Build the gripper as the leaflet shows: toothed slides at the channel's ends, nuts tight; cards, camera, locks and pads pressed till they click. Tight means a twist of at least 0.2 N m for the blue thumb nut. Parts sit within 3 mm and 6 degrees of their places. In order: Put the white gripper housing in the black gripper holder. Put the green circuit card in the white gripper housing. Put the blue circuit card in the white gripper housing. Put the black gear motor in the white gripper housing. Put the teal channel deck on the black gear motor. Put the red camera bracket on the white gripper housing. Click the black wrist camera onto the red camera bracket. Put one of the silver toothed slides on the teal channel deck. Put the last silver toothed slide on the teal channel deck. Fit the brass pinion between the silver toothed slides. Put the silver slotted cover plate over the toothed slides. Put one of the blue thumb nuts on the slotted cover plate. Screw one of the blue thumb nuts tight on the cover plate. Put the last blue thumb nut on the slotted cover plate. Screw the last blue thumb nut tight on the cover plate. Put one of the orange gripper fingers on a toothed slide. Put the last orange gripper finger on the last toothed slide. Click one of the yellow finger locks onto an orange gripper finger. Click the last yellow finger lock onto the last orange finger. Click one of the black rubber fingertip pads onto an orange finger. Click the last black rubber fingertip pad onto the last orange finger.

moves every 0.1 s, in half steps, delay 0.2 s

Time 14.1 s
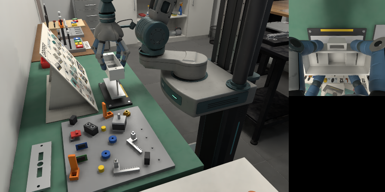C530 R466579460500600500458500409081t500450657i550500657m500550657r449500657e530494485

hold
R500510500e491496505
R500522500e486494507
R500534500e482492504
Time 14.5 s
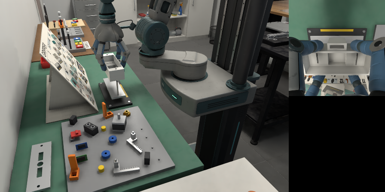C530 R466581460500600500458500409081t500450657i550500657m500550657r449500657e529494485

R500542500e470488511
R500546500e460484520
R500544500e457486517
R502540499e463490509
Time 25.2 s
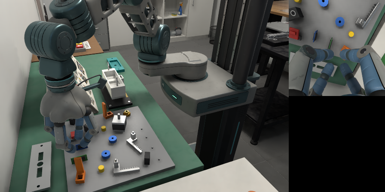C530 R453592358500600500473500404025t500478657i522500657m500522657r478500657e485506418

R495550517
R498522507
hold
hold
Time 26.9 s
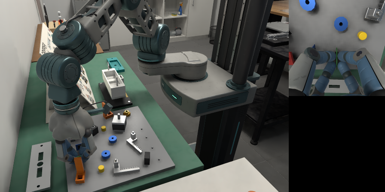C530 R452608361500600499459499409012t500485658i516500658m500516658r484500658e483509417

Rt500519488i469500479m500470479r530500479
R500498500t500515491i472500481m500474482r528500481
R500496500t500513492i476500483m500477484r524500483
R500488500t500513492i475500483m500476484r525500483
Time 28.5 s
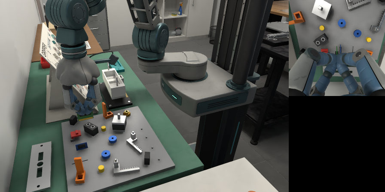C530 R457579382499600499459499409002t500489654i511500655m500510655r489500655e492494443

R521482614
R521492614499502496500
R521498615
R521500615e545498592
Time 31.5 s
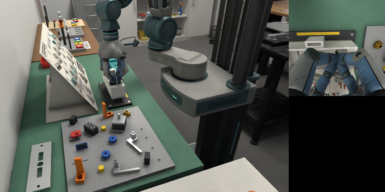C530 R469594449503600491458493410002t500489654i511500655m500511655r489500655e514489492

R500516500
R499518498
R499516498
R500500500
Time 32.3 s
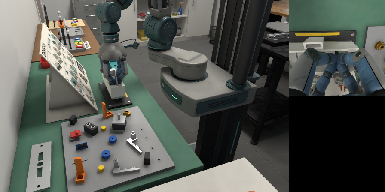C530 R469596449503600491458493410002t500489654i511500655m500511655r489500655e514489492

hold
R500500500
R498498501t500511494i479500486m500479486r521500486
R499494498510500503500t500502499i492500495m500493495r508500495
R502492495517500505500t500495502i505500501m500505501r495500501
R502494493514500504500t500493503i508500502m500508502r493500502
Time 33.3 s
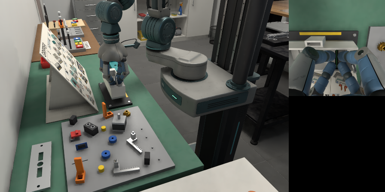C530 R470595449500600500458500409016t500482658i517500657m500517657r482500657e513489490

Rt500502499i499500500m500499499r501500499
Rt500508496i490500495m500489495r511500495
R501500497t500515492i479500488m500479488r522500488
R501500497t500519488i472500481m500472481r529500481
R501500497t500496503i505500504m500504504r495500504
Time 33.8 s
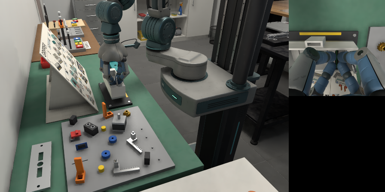C530 R470595448500600500458500409002t500489654i511500654m500510654r489500654e513489490

Rt500499501i499500500m500498500r501500500
Rt500507496i487500492m500486492r514500492
R500502500t500510495i484500491m500483490r516500491
Rm500485491
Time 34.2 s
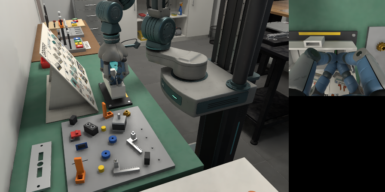C530 R470594448500600500458500409004t500488655i512500655m500511656r488500655e513489490

Rt500496503i504500503m500505503r494500503
R500496500t500499501i499500500m500498499r501500500
R500488500t500496502i504500502m500504502r496500502
R500458500
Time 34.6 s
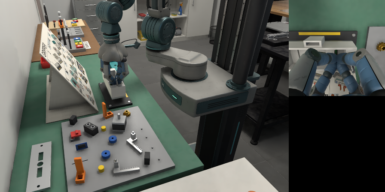C530 R470594448500600499458500409005t500488656i512500656m500512656r488500656e513489490

R499422496t500494501i507500501m500507501r494500501
R492408471t500492501i508500501m500508501r492500501
R485414438i507500501
R476440407m500504500
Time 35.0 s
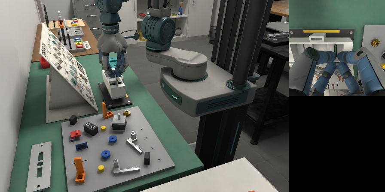C530 R469581446500600499458499409017t500481657i518500657m500518657r482500657e517489494

R471466387r498500500
R470488379
R469502375501498502500
R470516377
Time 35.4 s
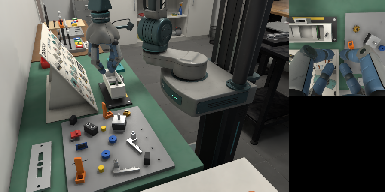C530 R464572425501600500458500409024t500478658i522500658m500522657r478500657e507489480

R471528381
R471546387
R473562393498500501500
R476576402
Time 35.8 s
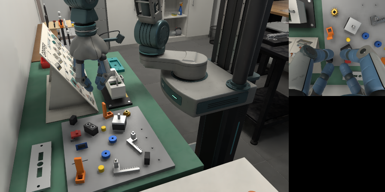C530 R457578400500600501458501409025t500478658i522500658m500522657r478500657e495492458

R477586411
R480582424e464548421
R485574438
R489556455
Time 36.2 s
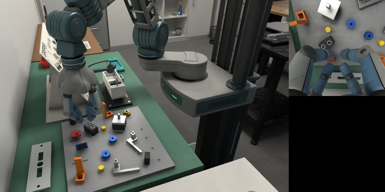C530 R453594381501600501459501409025t500478658i522500658m500522657r478500657e486501438

R491538467
R494520483
R499508496
hold
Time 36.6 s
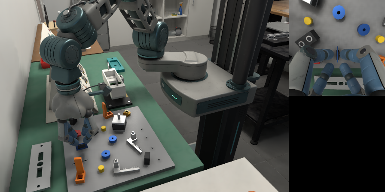C530 R451603374500600500459500409025t500478658i522500658m500522657r478500657e483506430

R500500500
hold
R500504500
R500512500
R500520500
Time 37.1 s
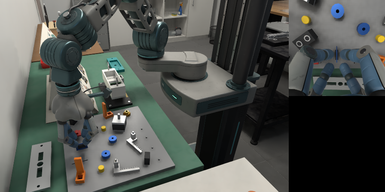C530 R451603374500600500458500409025t500478658i522500658m500522657r478500657e483506430

R500520500
R501516502t500506500i494500500m500495500r505500500
hold
R500504500t500506499i494500499
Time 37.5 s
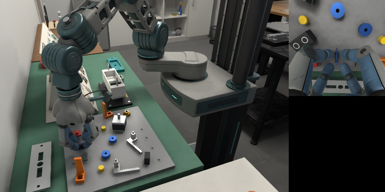C530 R451607374500600500458500409024t500478658i522500658m500522657r478500657e483508429

R500504500t500506499i494500499m500495500r505500500
Rt500501500i499500500m500495500r505500500
R500502500m500501500r502500500
Rt500507496i489500494m500490494r509500494
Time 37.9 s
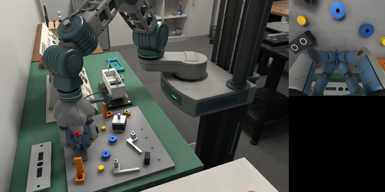C530 R451608374500600500458500409012t500485658i516500658m500516658r484500658e482508429

Rt500515491i477500486m500479487r521500487
Rt500522487i468500478m500469479r530500479
Rt500520488r528500481
R500498500t500518489i472500481m500474483r525500483
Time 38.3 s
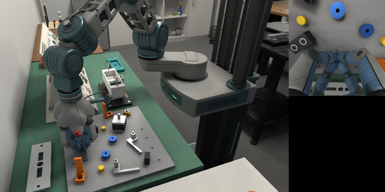C530 R451608374500600500458500409008t500487656i514500656m500514656r487500656e482508429

R500496500t500514491i477500484m500478485r522500485
R500484500t500515490i476500483m500477484r523500484
R500470500t500516490i475500482m500476483r524500483
R500458500
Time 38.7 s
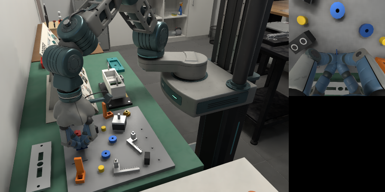C530 R451608374500600500458500409002t500489655i511500655m500511655r489500655e483508429

R499448503
R503444527
R508446559
R509446586
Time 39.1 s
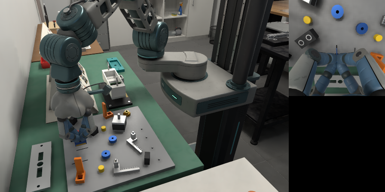C530 R451598374500600499458499409002t500489655i511500655m500511654r489500655e485503433

R509446599502500499500
R511450604
R512456608
R514466614504500501500
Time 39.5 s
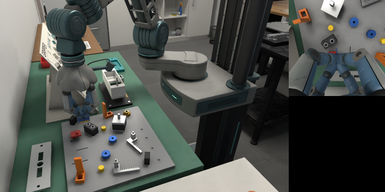C530 R453587392499600500458499409002t500489655i511500655m500511655r489500655e491495451

R513474616
R513484616
R512492619504502499500
R512498619
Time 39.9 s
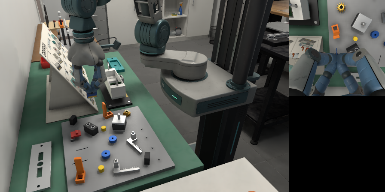C530 R456580416499600501458500409002t500489655i511500655m500511655r489500655e500490471

R513498616504500501500
R513500616
R514502618504500501500
R514508618
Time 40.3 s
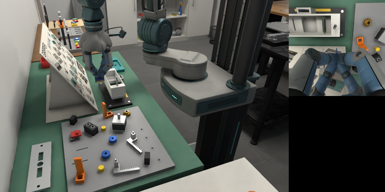C530 R458579440498600502458501409002t500489655i511500655m500511655r489500655e511489487

R512518612
R510536590
R506552559
R502552529
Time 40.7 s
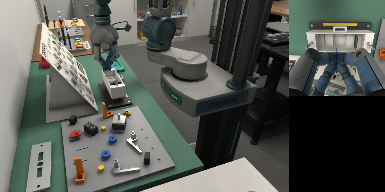C530 R461582464498600503458502409002t500489655i511500655m500511655r489500655e520489496

R501542510
R501524502503500501500
hold
hold
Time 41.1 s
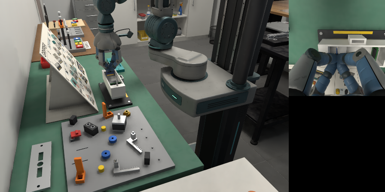C530 R462592470498600504458503409002t500489655i511500655m500511655r489500655e518489495

hold
R502502499
R501504497
R499506498499498498500
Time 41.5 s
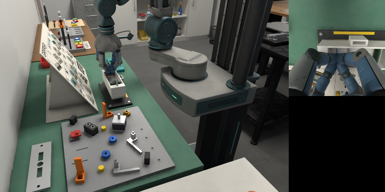C530 R462592470498600505458504409002t500489655i511500655m500511655r489500655e518489495

R499508498
R500508500499498498500
R502508499
R500510500
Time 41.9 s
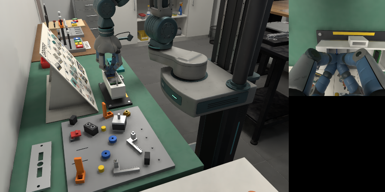C530 R462594470499600505459504409002t500489655i511500655m500511655r489500655e517489494

R500512500
R500514500
R500516500
R500516500
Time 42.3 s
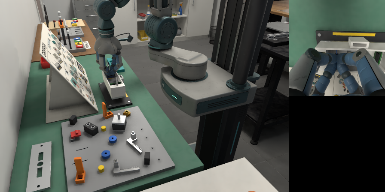C530 R462595470499600504459504409002t500489655i511500655m500511655r489500655e515489493

hold
R500500500
hold
hold
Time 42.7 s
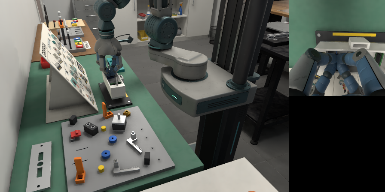C530 R462596470499600505459504409002t500489655i511500655m500511655r489500655e515489493

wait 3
Rt500515491i476500484m500477484r523500484
R501498497t500507496i486500492m500487492r513500492
R500494500494502500500t500497501i501500500m500501500r499500500
R499492503489502500500t500493503i507500503m500507503r493500503
R499494504491502499500
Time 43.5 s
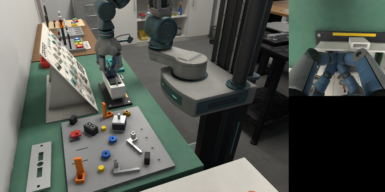C530 R462596470499600504459504409002t500489655i511500655m500511655r489500655e515489493

hold
hold
Rt500499500i501500500
hold
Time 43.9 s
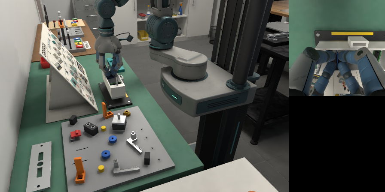C530 R462595470500600499458499409015t500483658i517500658m500517657r483500657e517489495

Rt500503499i496500499m500497499r503500499
R501500502t500508497i488500495m500489495r511500495
Rt500511494i483500491m500483491r517500491
Rt500511494i483500490m500483490r517500490
R498500501t500498501i500500501m500501501r499500501
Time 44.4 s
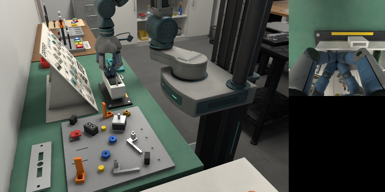C530 R462595470500600499458499409004t500488655i511500655m500511655r489500655e517489495

R499500503t500500501i497500499m500498499r502500499
Ri497500499m500498499r502500499
Rt500502499i495500497m500496498r504500498
Rt500497501i503500501m500504502r496500502
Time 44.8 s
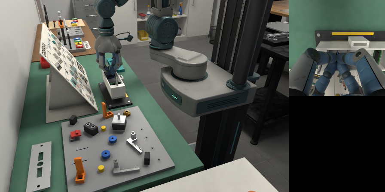C530 R462595471500600499458499409005t500488656i511500656m500512655r489500655e517489495

Rt500498501m500503502r497500502
Ri503500502m500502502
Rr499500501
R500494500t500500501
R501484496
R507470470
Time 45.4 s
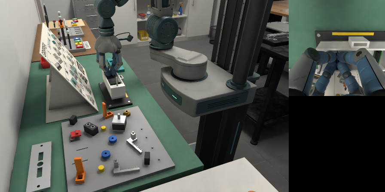C530 R462594471500600499458499409010t500486657i515500658m500515658r486500657e517489495

R513458440500498500500t500494500i505500500m500505500r495500500
R518450418502494499500
R520448406502488499500
R522458399499484498500r498500500
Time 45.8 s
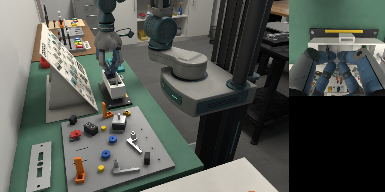C530 R464586460499600500460499408017t500481658i518500658m500518658r482500657e519489495

R524468394499482498500m500501500
R524484392499482498500
R525498390500480500500
R524514392500480500500
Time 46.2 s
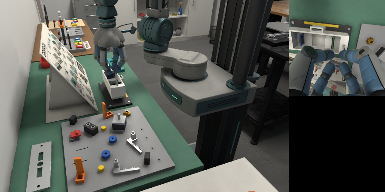C530 R469579438500600500471500404021t500480658i520500658m500520658r481500657e514489489

R524528392500480500500
R523540397497482499500
R523548403497484499500
R519546415498490501500e471514423
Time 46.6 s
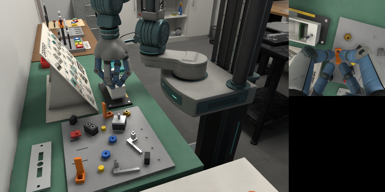C530 R474584416500600501485501401021t500480658i520500658m500520658r480500657e505489473

R515542429498494501500
R511532452
R507522466
R503512484
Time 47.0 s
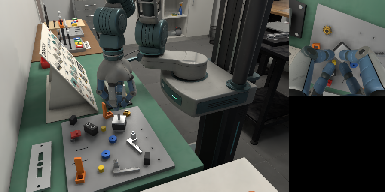C530 R477592402500600501490501400021t500480658i520500658m500520658r480500657e501491461

hold
hold
hold
hold
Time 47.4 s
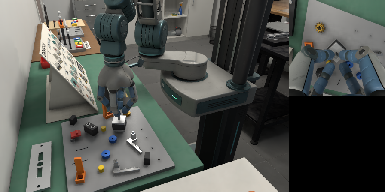C530 R478594398500600500490500400021t500480658i520500658m500520658r480500657e500492457

R498512501500498500500
R498522501
R498526501
R501522502t500505500i494500500m500495500r505500500
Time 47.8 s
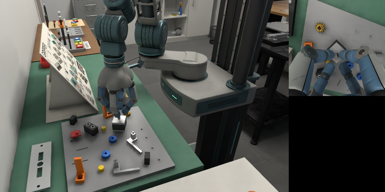C530 R477597398500600500491500400021t500480658i520500658m500520658r480500657e499493455

R501516502
R500508500t500506500i494500500m500495500r505500500
Rt500506500i494500500m500495500r505500500
R500502500t500506500i494500500m500495500r505500500
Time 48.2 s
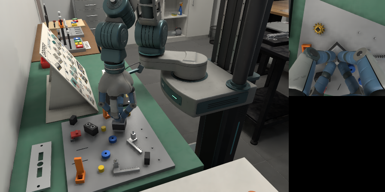C530 R477600399500600500491500400013t500484658i515500658m500516658r484500657e499493454

Rt500506500i496500500m500495500r505500500
Rt500502499m500498499r501500499
Rt500511493i483500490m500484491r515500491
Rt500520486i469500478m500471479r529500480
Rt500526482i461500468m500463470r537500471
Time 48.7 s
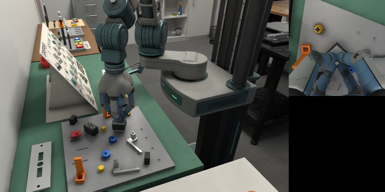C530 R478600399500600500491500400005t500489659i512500659m500513659r488500658e498493454

R500496500t500520488i469500478m500470479r529500480
R500488500t500517489i472500480m500473482r526500482
R500478500
R500470500
